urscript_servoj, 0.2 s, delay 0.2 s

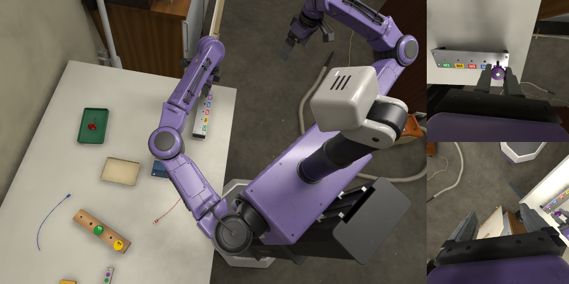R joints 158 76 55 117 -4 -145 100, 367 -337 269, 0 0 -100, 0 100 0, 94. L joints 91 1 97 68 -51 -119 -40, 516 -74 101, 0 0 -100, 53 -85 0, 29. Torso joints 647. Base. Camera 110 334 949, 24 -30 -92, -66 -75 7
servoj([2.7538, 1.3291, 0.9667, 2.0493, -0.0727, -2.5303, 1.7394]) # right
rq_move(0) # right
servoj([1.5891, 0.0130, 1.6873, 1.1886, -0.8945, -2.0823, -0.7060]) # left
rq_move(177) # left
set_torso([0.647])
set_base([0.000, 0.000, 0.0000])

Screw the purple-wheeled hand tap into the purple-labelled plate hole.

servoj([2.7569, 1.3255, 0.9662, 2.0455, -0.0669, -2.5336, 1.7414]) # right
servoj([1.5277, 0.0030, 1.7756, 1.1890, -0.9352, -2.1699, -1.2235]) # left
rq_move(199) # left
set_torso([0.646])
set_base([0.000, 0.000, 0.0002])
